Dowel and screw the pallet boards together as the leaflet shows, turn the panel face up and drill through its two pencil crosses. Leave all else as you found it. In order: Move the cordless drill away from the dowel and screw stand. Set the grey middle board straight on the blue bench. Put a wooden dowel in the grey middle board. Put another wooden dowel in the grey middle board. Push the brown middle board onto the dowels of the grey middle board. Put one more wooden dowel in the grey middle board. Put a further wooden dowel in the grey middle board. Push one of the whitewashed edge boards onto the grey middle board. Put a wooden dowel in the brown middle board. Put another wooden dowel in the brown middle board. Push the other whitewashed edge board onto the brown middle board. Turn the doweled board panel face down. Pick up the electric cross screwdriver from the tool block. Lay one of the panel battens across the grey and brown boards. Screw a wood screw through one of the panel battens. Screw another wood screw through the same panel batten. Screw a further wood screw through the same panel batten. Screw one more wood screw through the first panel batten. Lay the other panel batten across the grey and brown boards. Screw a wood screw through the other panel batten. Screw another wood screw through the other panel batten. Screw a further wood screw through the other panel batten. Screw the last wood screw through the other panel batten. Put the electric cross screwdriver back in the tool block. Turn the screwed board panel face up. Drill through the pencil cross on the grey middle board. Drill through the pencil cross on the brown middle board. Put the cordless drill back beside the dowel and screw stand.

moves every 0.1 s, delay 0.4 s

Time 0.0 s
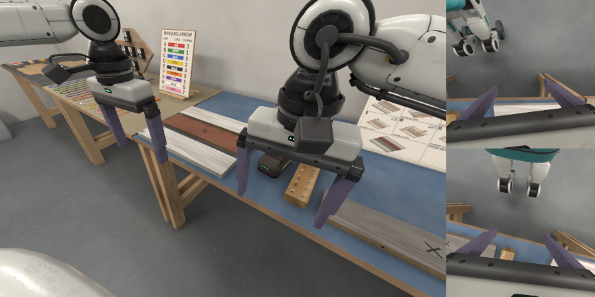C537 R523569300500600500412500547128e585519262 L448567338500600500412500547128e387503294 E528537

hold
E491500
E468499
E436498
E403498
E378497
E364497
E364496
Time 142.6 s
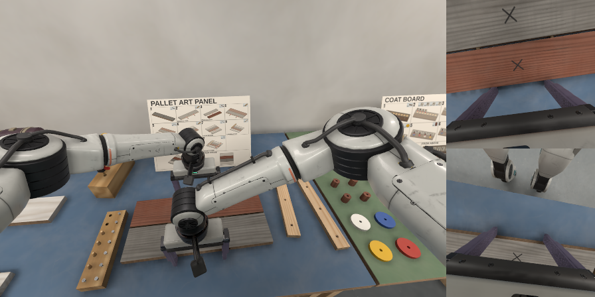C540 R482641298500600501401500488128e548538301 L476640352500600507401501488128e423547300 E500540

R499500526506510500500 L507506475492492499500
R500500526506506500500 L507506475492496499500
R500500527507501501500 L507506476492501499500
R500500527507496501500 L507506477493506499500
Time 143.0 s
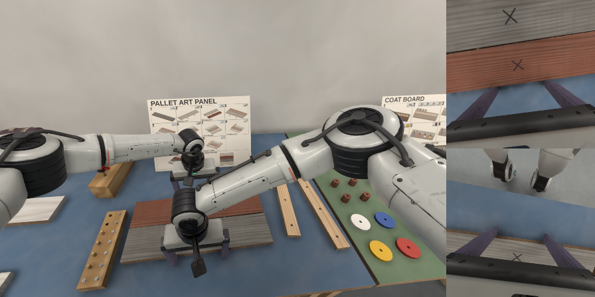C540 R482642297500600501401500488127e547537301 L476640351500600508401501487128e423547300 E500540

R500500527507493501500 L507506477493509500500
R500500527507497501500 L508506477493505500500
R500500527507502501500 L509506477493500499500
R500500527507506501500 L508505477493496498500
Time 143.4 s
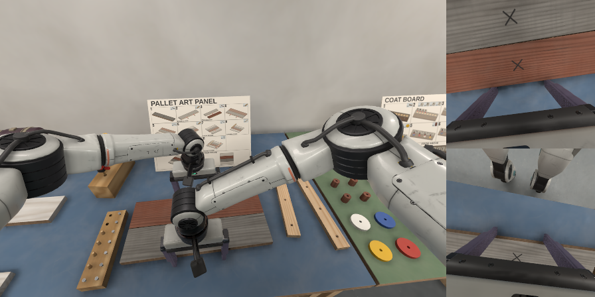C540 R481642297500600500401500487127e547538301 L476640351500600507401501488128e423547300 E500540

R501500527507510501500 L508505477492493498500
R501500527507507501500 L509505477492497498500
R501500527507501501500 L508506477492502499500
R500500527507496501500 L508506478493506499500
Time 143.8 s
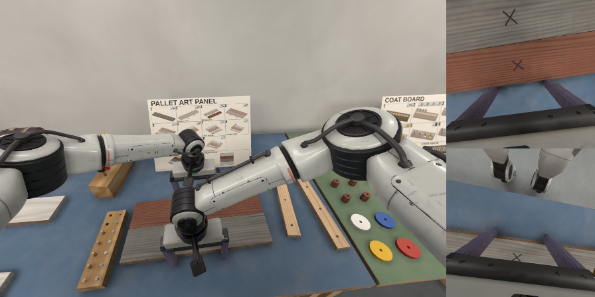C540 R481642297500600500401500487127e547538301 L475640351499600508401500487128e423547300 E500540

R500500527507493501500e501493501 L507505478493509500500
R500500527508497501500e499493500 L508505477493506499500
R500500527508501501500 L508506476493501499500
R500500527507501501500 L508506476493501499500
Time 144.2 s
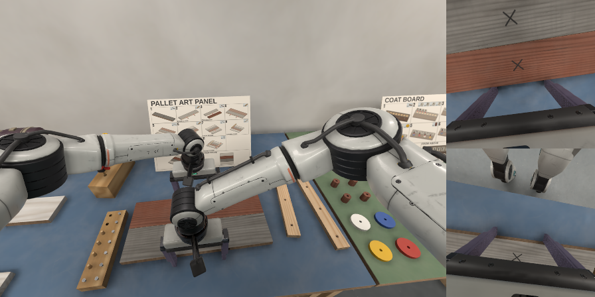C540 R481642298500600500401500488127e547538301 L476640351500600507401501488128e423547300 E500540

hold
hold
R501499522506501501500 L507505481493501499500
R502499518 L507505485494501499500
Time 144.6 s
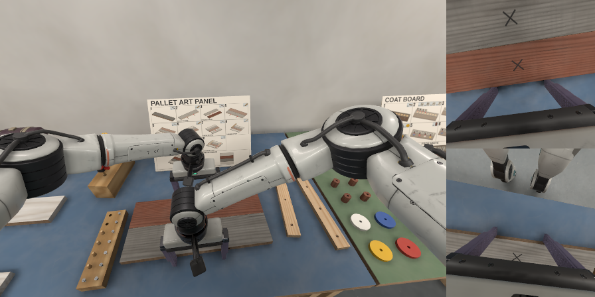C540 R481641298500600500401500488127e547537301 L476640351499600508401500487128e423547300 E500540

R502499513504501501500 L506503490496501499500
R502498508503501500500 L505502495497501499500
R502498504502501500500 L504502500498501500500
R502496499501501500500 L502499503500500500500
R501485498 L500487503
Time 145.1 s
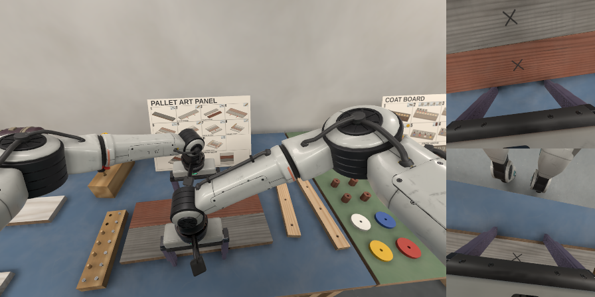C540 R482641298500600500401500488127e547537301 L476640351499600507401500487128e423547300 E500540

R500476498 L498475501499500499460e493484500
R500478499500500500500 L492474492497498497460e483483498
R500485500 L485479484494494495460
R500492500 L478484476491491493500
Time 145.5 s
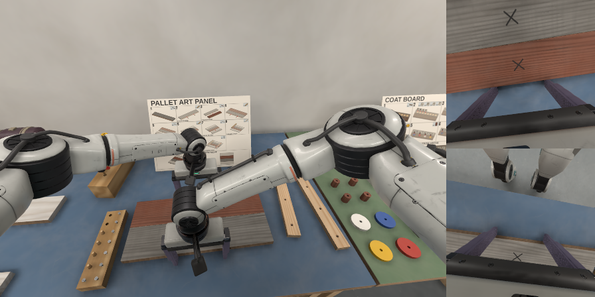C540 R482641298500600500401500488128e548537301 L477641351499600506401500488128e425548300 E500540

R502497503 L474487470489490491500
R508497511501502500500 L473488469489490490460
R516495521502503500500 L474489470488490490460
R524492531502504500500e523490500 L475490472488489490460
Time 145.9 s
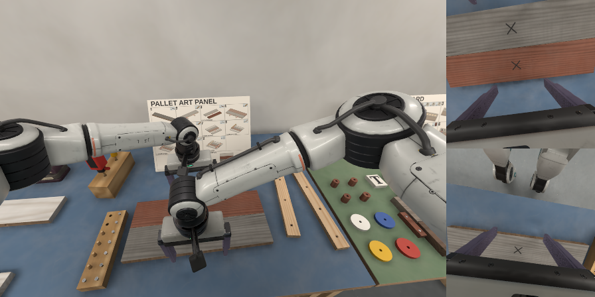C540 R482632297500600501401500489128e550532301 L473631348503600503401504484128e417542299 E500540

R529490538503506500500 L477491474489489490460
R531489542503507500500 L478492475489489490500
R531490543503507500500 L480493478489489490460
R530493544504507500500 L482495481489490490470e479502479
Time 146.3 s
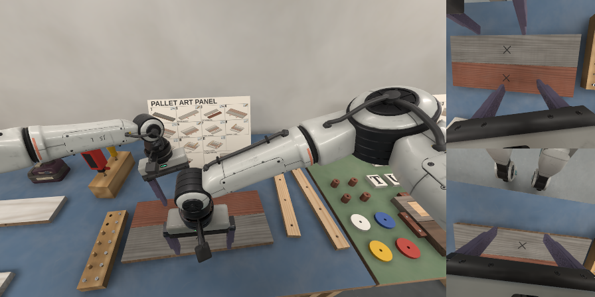C540 R486630302500600502400500491128e554531301 L462625335518598489407514467088e398541291 E500540

R529496545504507500500 L485496483489490489500
R529499545503506500500 L486497485490489489500
R530503544503505500500e510504499 L486498487490490489500
R531503544504505500500 L488497489490490489500
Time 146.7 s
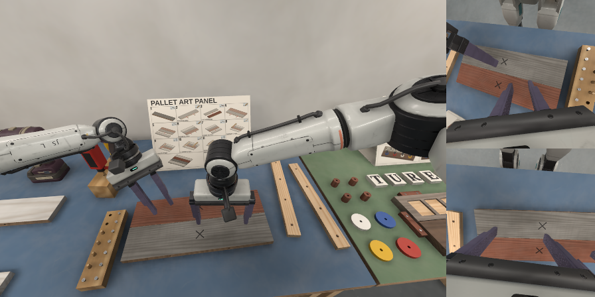C540 R498625318500600506400500500128e566527301 L453621326534592480415520451041e384543280 E500540

R531502540504504499500 L489497491490490489500
R520502524 L490498492490490488500
L491499493489491488500
L491498494490491489500
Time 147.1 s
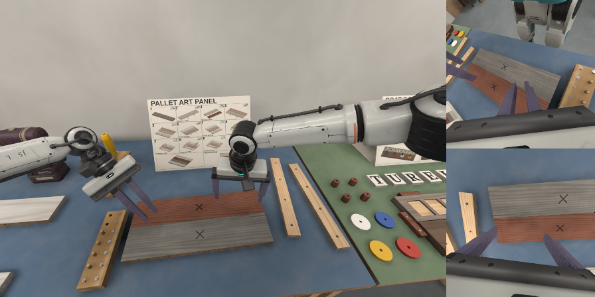C540 R513625340500599511401499510128e573528300 L445619318554579472430525433022e377545271 E500540

L491497495490491489500
L491497495489491488500
L491497496489491488500
L492497497490491489500
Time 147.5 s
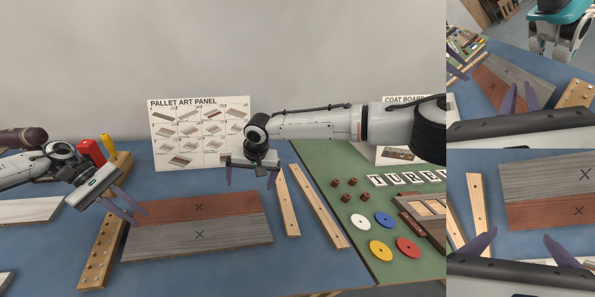C540 R521626351501599514401499513128e576530299 L441618314572563471446524419022e374549266 E500540

L492496497489491489500
L491496497489491489500
L491496498489491489500
L491496498489491488500
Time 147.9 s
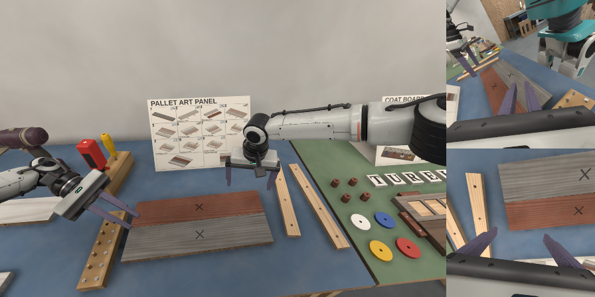C540 R521626351502599514401500514128e576530299 L437617312585545473462518409022e373554263 E500540

L491497499490492489500
L494498499494495494500
L499499500498498498500
hold
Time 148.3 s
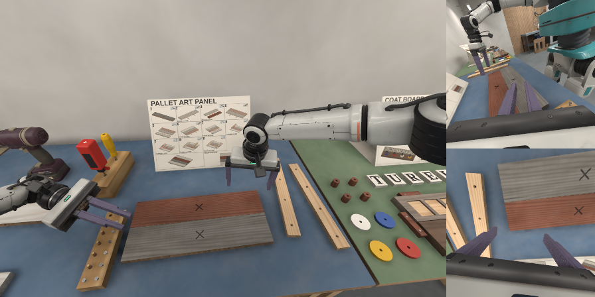C540 R521626351502599514401500513128e576530299 L433615311595526480478508403022e373558261 E500540

hold
B500500501
B500500510
B500500527
